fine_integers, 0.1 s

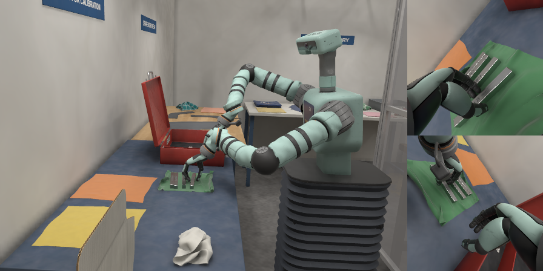R 486 -57 99, -8 -2 -100, 96 27 -8, 24, tips 13 21 104, 18 58 105, 3 58 105. L 562 108 18, 1 0 -100, -100 -2 -1, 22, tips 12 -22 104, 17 -57 105, 3 -55 104. Base. Camera 457 1514 528, 5 -97 -23, -100 -6 4
48599,-5658,9898,-18695,-24585,940,2400,1272,2092,10431,1777,5751,10515,348,5755,10523,56237,10808,1804,-22353,21968,-22,2162,1221,-2196,10448,1748,-5697,10495,334,-5538,10442,0,0,0

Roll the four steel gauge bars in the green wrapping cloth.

48626,-5635,9905,-18696,-24582,946,2429,1294,2142,10427,1772,5724,10516,352,5737,10529,56233,10887,1559,-22393,21997,41,1667,1221,-2696,10448,1748,-5297,10495,334,-5238,10542,-13,-12,0
